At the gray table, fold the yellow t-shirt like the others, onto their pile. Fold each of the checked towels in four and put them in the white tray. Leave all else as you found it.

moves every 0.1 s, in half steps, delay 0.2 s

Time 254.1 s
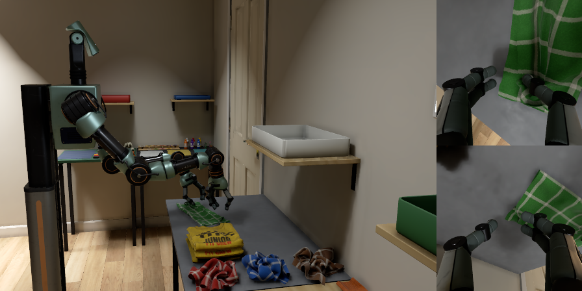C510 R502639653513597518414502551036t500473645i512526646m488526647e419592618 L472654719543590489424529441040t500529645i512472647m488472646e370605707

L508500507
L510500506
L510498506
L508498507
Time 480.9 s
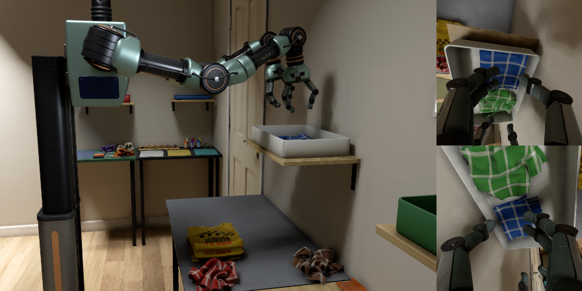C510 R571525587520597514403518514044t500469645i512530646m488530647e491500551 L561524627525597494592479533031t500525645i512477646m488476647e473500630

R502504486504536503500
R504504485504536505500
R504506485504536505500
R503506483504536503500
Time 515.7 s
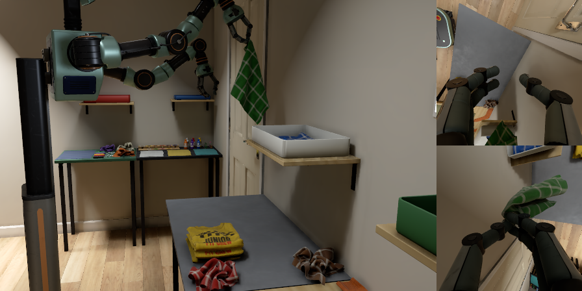C510 R528462670552585509416552487000t500496644i512504646m488504647e452468631 L488521737526597500581479555031t500525645i512477646m488476647e408505713

hold
hold
hold
hold
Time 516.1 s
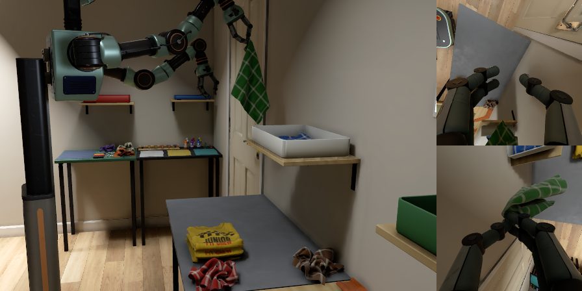C510 R528462670552585509416552487000t500496644i512504646m488504647e452468631 L488521737526597500581479555031t500525645i512477646m488476647e408505713

hold
hold
hold
hold
hold
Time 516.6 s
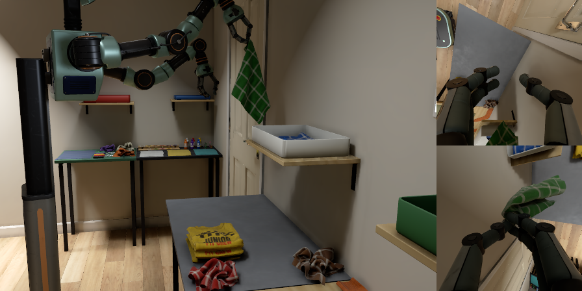C510 R528462670552585509416552487000t500496644i512504646m488504647e452468631 L488521737526597500581479555031t500525645i512477646m488476647e408505713

hold
hold
hold
R495502498 L497500499
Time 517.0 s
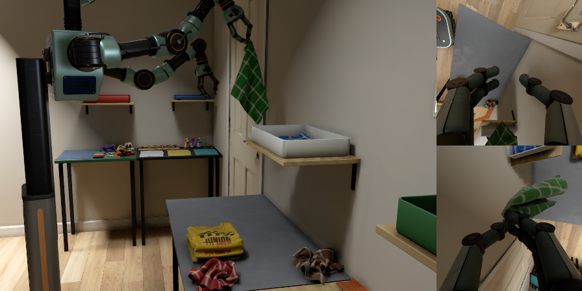C510 R528462670552585509416552487000t500496644i512504646m488504647e452468631 L488521737526597500581479555031t500525645i512477646m488476647e408505713

R495508498e499506498 L497508499e501504502
R496520497e499516498 L496520497e501518502
R496532497e499526498 L496532497e501530502
R497542499e499538498 L497540499e501536502
R497550499e500548500 L497550499e501542502
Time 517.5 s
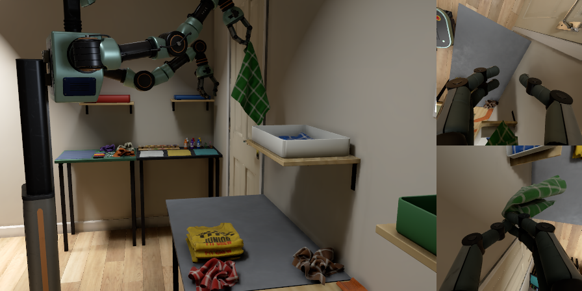C510 R527464670552585509416552487000t500496644i512504646m488504647e452471631 L488523737526597500581479555031t500525645i512477646m488476647e408507713

R496550497e500550500 L497552499e498544501
R496550497e502548499 L496550497e500544500
R495544498e500542500 L496542497e501540502
R495542498e499538498 L496540497e501538502
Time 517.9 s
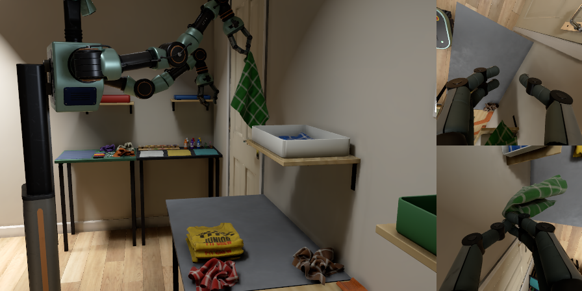C510 R528474670552585509416552487000t500496644i512504646m488504647e452481631 L488534738525597500581479555031t500525645i512477646m488476647e408516713

R496542497e499538498 L497542499e502538504
R496542497e501540497 L497542499e502538504
R496542497e501540497 L497542499e501538502
R496540497e499538498 L496540500e501538502
